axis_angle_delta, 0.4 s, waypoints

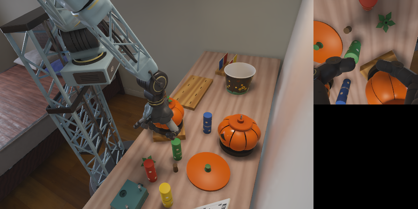R 389 -239 182, 1 1 -100, -87 49 -1, 37, tips 0 -31 157, 30 125 156, 0 29 160, -30 125 157. Base. Camera 510 -794 818, -17 75 -64, 99 10 -14

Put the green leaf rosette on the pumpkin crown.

position: -9.0 -2.4 -10.7; rotation: -0.03 0.00 1.00 12.3; gripper: 3.7; thumb: 0.0 0.0 0.0; index: 0.0 0.0 0.1; middle: 0.0 0.0 0.0; ring: 0.0 0.0 0.0
base: 0.0 0.0 0.0
